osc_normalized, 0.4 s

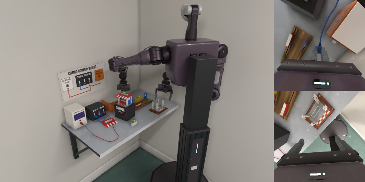R 268 84 151, 2 13 -99, -21 -97 -14, 110. L 498 368 100, 1 -1 -100, 50 87 0, 12. Base. Camera -1025 612 828, 89 -21 -40, -24 -97 -1

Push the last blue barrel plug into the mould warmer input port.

[0.000, 0.000, 0.000, 0.000, 0.000, 0.000, -1.00, -0.125, 0.151, 0.090, -0.058, 0.022, 0.661, 1.00, 0.000, 0.000, 0.000]
